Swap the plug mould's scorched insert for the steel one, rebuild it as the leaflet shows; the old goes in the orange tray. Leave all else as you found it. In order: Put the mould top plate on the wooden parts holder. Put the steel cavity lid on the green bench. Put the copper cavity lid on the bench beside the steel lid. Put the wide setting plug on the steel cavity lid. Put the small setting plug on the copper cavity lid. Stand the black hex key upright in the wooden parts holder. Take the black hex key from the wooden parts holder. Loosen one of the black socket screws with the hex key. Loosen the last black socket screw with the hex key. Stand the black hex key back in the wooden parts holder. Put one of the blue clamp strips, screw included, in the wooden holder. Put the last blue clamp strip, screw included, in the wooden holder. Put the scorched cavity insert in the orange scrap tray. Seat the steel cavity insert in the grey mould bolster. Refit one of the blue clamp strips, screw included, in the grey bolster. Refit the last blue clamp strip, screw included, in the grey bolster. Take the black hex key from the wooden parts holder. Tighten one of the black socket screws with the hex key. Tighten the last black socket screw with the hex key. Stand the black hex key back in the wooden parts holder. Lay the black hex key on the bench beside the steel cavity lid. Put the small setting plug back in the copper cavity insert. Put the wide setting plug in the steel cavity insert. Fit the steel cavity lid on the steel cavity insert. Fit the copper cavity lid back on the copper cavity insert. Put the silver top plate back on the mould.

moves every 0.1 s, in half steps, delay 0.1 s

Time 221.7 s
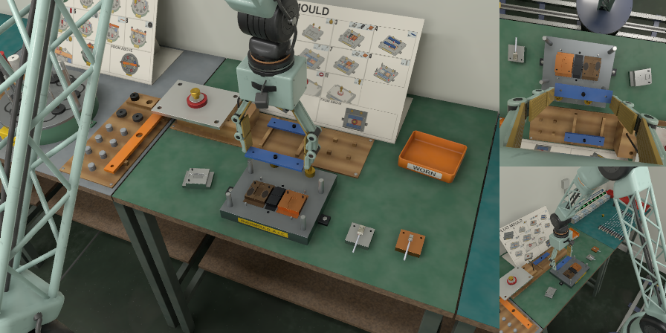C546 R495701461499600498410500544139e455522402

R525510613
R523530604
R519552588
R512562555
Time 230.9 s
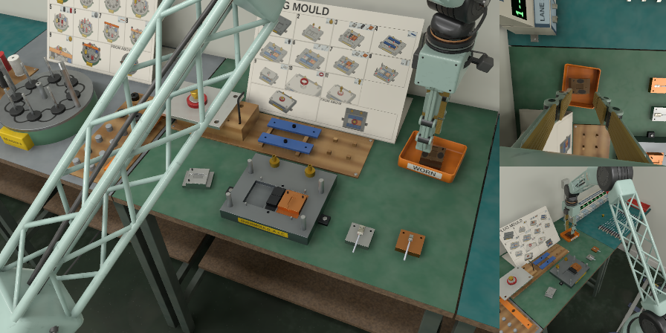C546 R579700465501600501445501417058e501552403

R387496498498526501500
R387498498497526503500
R388500498499526504500
R388502498499526504500
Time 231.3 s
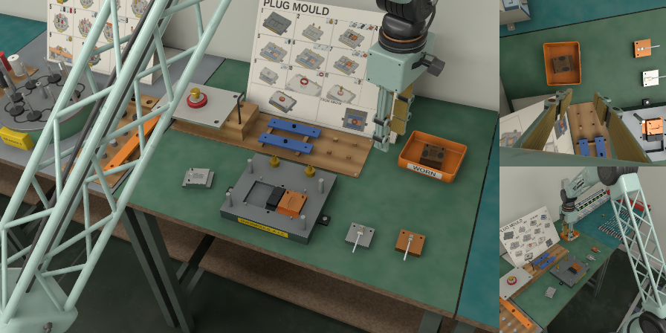C546 R557699465502600500430502429058e487540402

R387500498499526504500
R388500500499526504500
R388500498499526504500
R387500498498526506500
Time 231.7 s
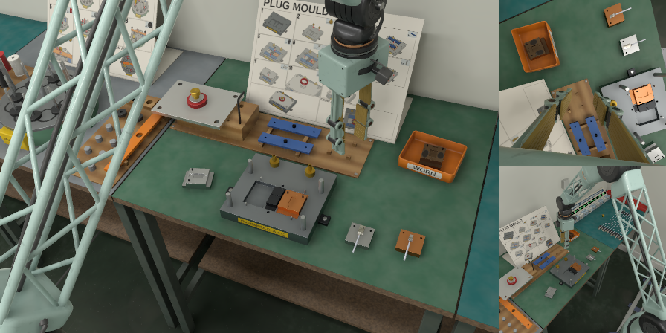C546 R534699464502600501418502443058e475531402

R387502498498526506500
R388500498499526504500
R388500498499526504500
R388500498499526504500
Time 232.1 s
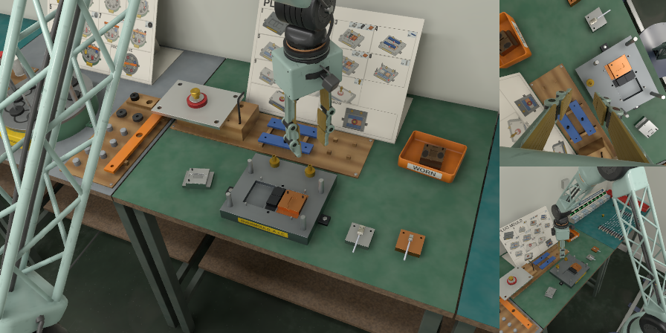C546 R511699464502600500408502460058e462525402

R388500500499526504500
R388500500499526504500
R388500498501526504500
R388500498501526504500
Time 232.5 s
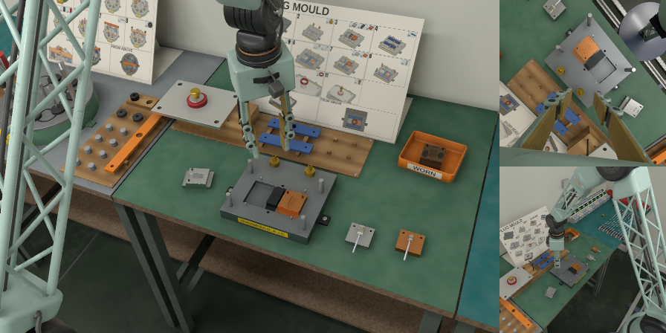C546 R488699464502600500403502478058e449520403

R387500498498526506500
R388502500498526506500
R390504499499526504500
R396514501501526504500
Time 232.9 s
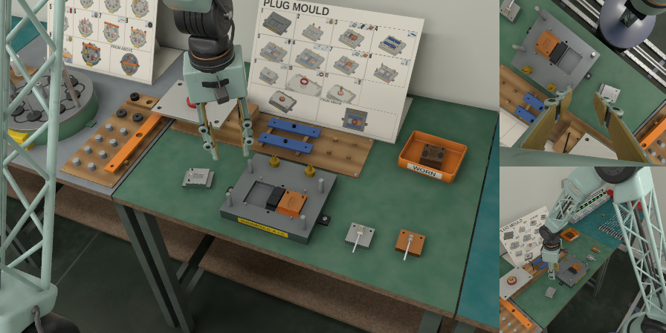C546 R465699463502600500400502497058e437516403

R407526499501524504500
R440538500500518506500
R471542500498510506500
R496530501
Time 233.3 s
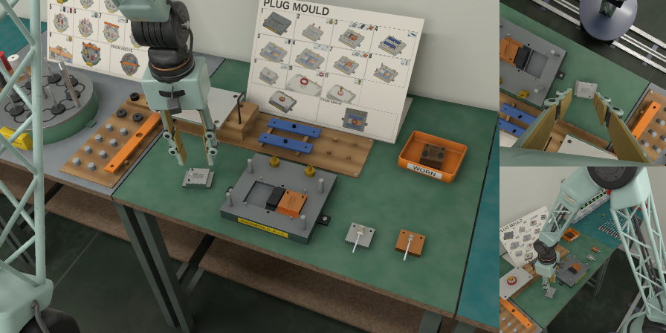C546 R446703463502600500401502513058e428516407

hold
R500500500501500502500
hold
R500502500
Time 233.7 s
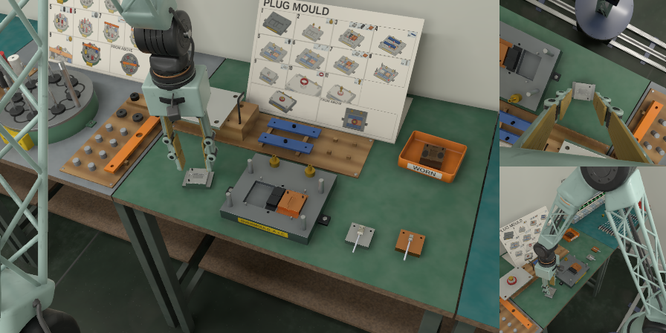C546 R446707463500600500401500515058e429518410

hold
hold
hold
R500518500
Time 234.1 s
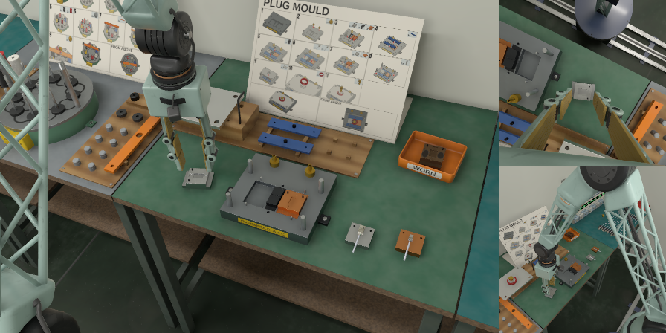C546 R446707463500600500401500515058e429519410

R499536502
R501546502
R500536500
R500522500
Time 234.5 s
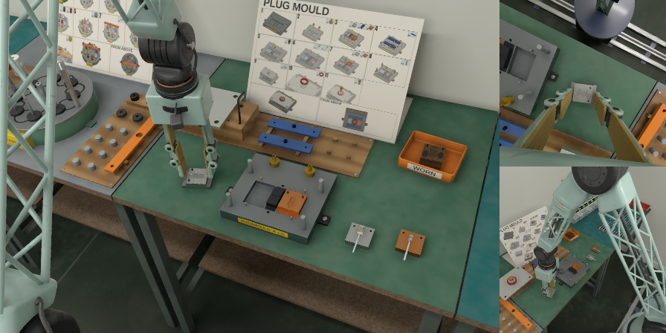C546 R446714463500600499401500515058e431522415

hold
hold
R500500500500500500480
R500500500
hold
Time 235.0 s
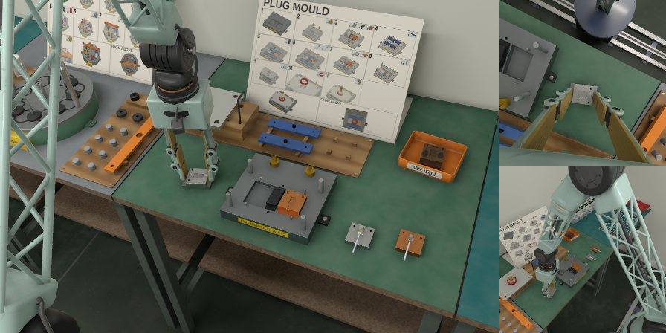C546 R446716463500600500401500515058e431524417

hold
hold
hold
hold
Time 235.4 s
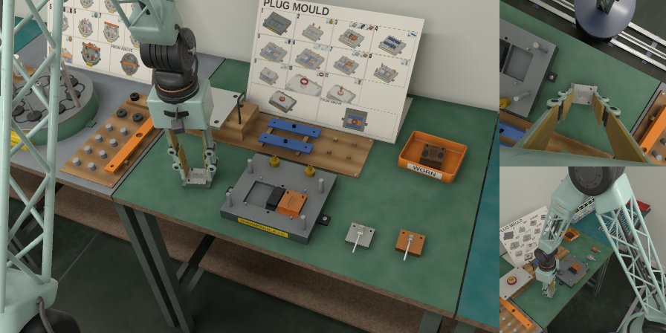C546 R446716463500600500401500515050e431524417

hold
R500480500500516500500
R502456499500534500500
R510432492501552498500
R522422489501566498500
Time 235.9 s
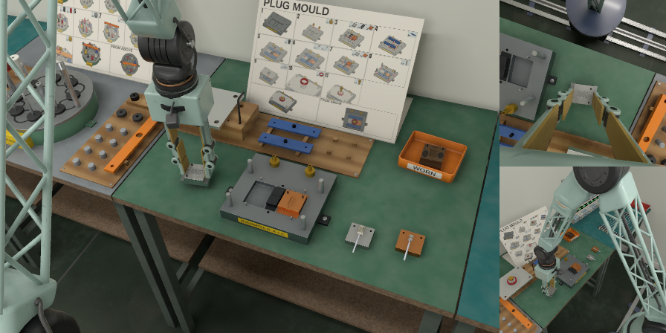C546 R446711463500600500405500531050e430522414

R537428479500574500500
R554440471499576502500
R566462464499574502500
R573474460498576499500
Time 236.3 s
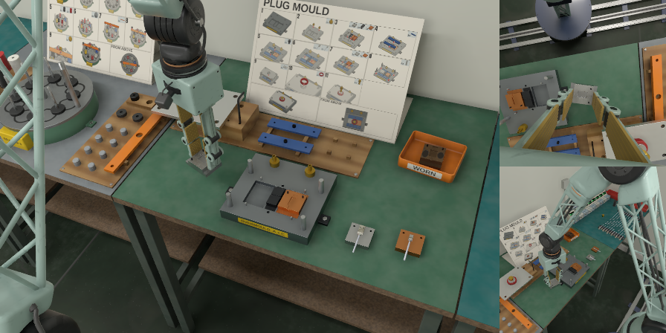C546 R455697458499600501433499575050e431513400

R576488458497576497500
R576494457497574497500
R576500457499574498500
R576506457499576498500
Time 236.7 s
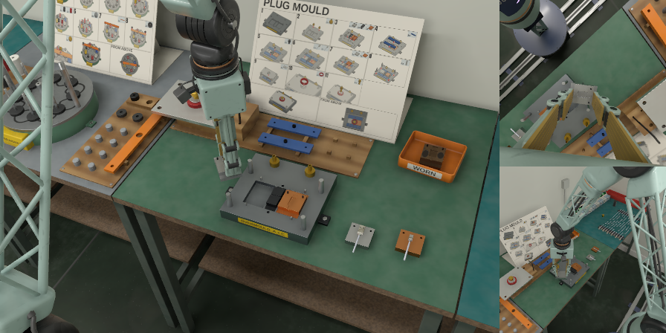C546 R470695450499600500482499598050e439512393

R569522461497574497500
R558538468497570497500
R537544479497556497500
R515540490499538498500
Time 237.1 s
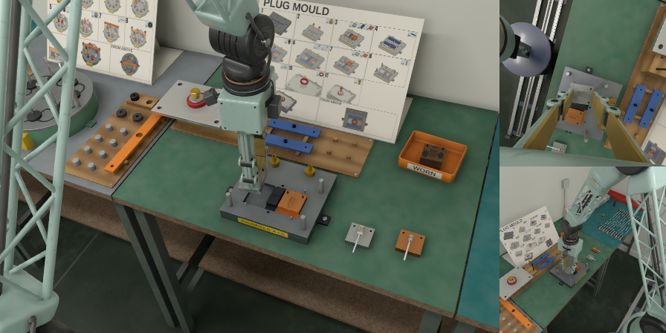C546 R483701442499600501533500594050e449514392

R502524499499518498500
hold
hold
R500498500
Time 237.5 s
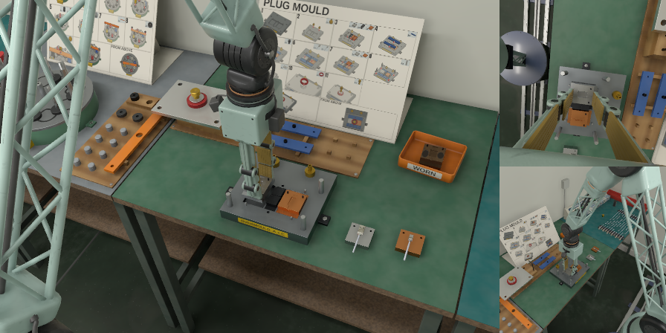C546 R484705442500600500544500590050e452517395

R500502500
R500512500
R500522500
R500528500
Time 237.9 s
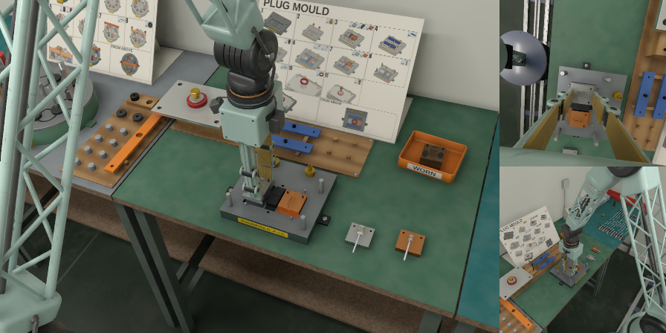C546 R484707442500600500544500590050e453517396

R500526500
R500516500
hold
hold
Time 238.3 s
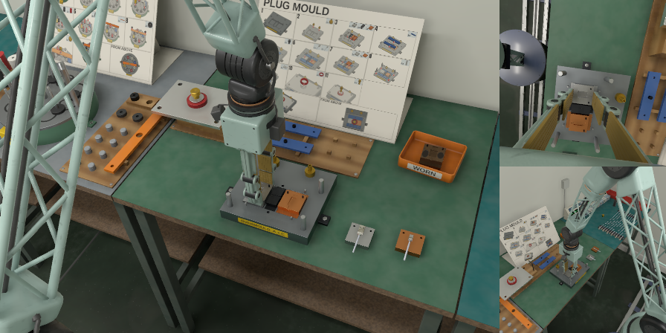C546 R484711442499600500544500590050e455520399

R500514500
R500522500
R500526500
R500526500
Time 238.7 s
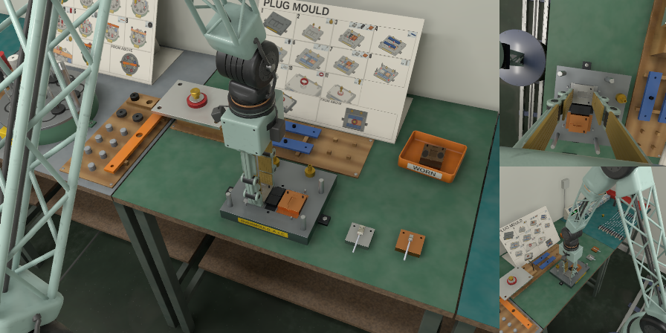C546 R484712442499600500544500590050e455521400

R500528500
hold
hold
R500514500
R500504500
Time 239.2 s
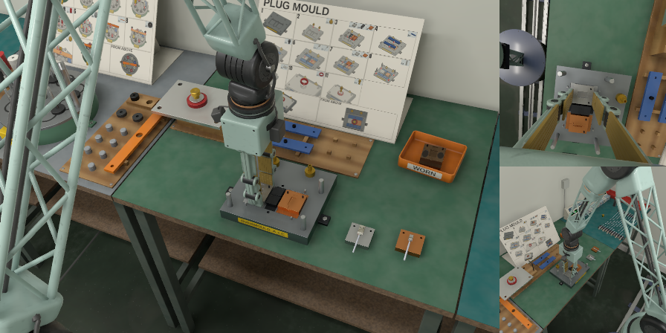C546 R484712442500600500544500590050e456521400

R500500500
R500496500
hold
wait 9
R500500500500500500510
